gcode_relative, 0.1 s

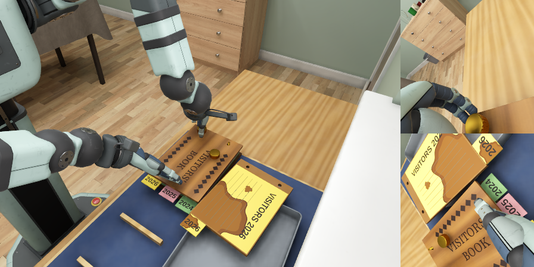R 432 180 146, 21 98 -3, 33 -10 -94, 25, tips 46 87 62, 22 121 81, 3 129 86, -14 119 85. L 402 338 69, 0 0 -100, 53 -85 0, 32, tips 12 -17 104, 20 -61 105, 5 -62 105, -8 -34 53. Base. Camera 717 -154 595, -40 61 -68, 84 55 1

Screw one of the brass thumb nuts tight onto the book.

T1 G91 G1 X0.0 Y0.0 Z0.0 A0.0 B0.0 C0.0 S27.9
T1 M100 (middle) 0.0 -1.5 2.4
T2 G91 G1 X0.7 Y-0.2 Z0.3 A0.0 B0.2 C11.0 S31.8
